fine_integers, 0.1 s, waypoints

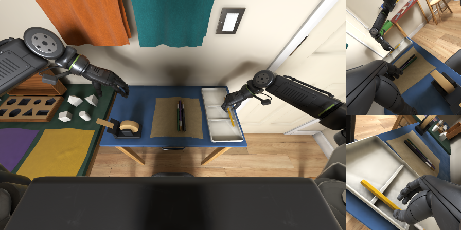R 466 -299 835, 0 -17 -99, -1 99 -17, 18, tips 13 24 105, 20 55 105, 6 55 105, -8 34 55, -18 33 50. L 420 230 1002, 0 0 -100, 0 100 0, 81, tips 13 10 103, 18 -89 104, 3 -90 105, -11 -90 102, -24 -88 86. Base. Head 0 58. Camera 122 0 1336, 53 0 -85, 0 -100 0
46640,-29860,83520,218,-31287,2705,1797,1276,2431,10458,1965,5488,10522,564,5489,10488,-797,3411,5532,-1816,3277,5001,41981,22967,100165,-51,-31389,-18,8060,1265,1034,10330,1774,-8903,10426,332,-8953,10525,-1055,-9012,10210,-2367,-8788,8574,0,0,0,18,10126

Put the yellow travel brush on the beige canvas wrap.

46675,-29764,82408,213,-31300,2683,1736,1280,2374,10465,1960,5404,10519,563,5495,10485,-797,3413,5545,-1734,3351,4872,41904,22969,100196,-51,-31389,-15,8060,1264,1034,10330,1775,-8903,10426,330,-8953,10525,-1056,-9012,10210,-2368,-8788,8574,57,2,5,181,10071
